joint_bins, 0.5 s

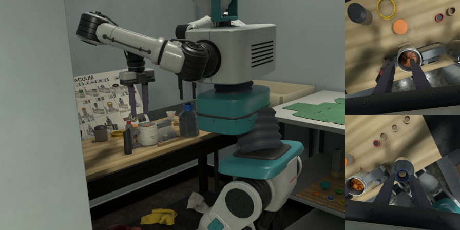R joints 113 35 -99 128 -72 82 -37, 309 -103 186, 0 0 -100, -79 -61 0, 40. L joints 114 27 -112 109 107 -74 53, 407 88 151, 1 0 -100, -38 -93 0, 40. Torso joints 294. Base. Camera -576 1148 512, 59 -76 -25, -80 -60 -6

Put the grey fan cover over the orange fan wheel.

128 128 128 128 128 128 128 79 122 152 118 81 128 118 59 79 128 128 128 128
